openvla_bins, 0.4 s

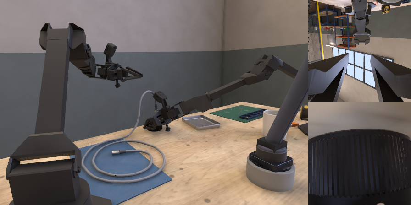R -22 103 857, -70 40 59, -57 18 -80, 62. L -60 -109 743, 98 11 -13, 16 -27 95, 26. Camera 294, -4 -98 -21

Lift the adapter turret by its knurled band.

160 134 97 127 113 125 224 146 134 128 127 127 128 101
